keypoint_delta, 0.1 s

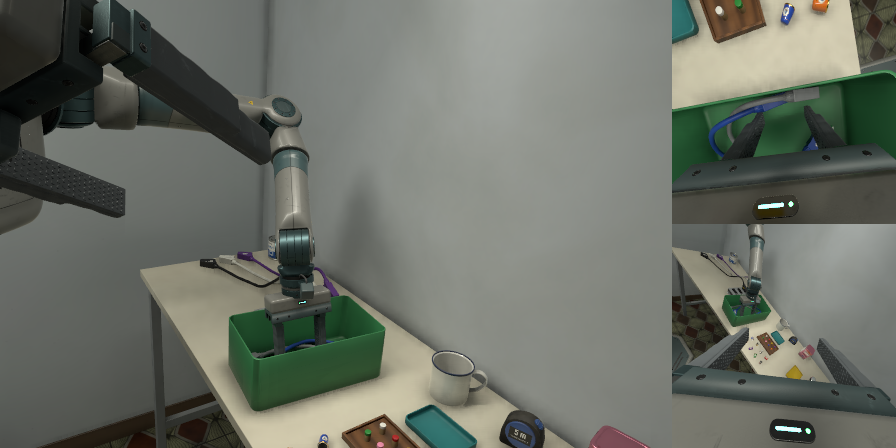R -113 77 341, 45 47 76, 87 -43 -25, 128. L -28 584 834, 11 99 -12, -89 5 -45, 74. Camera 627, 2 30 95, 100 -8 0

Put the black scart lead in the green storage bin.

R500500500500500501500500501 L503476504499500501499500501
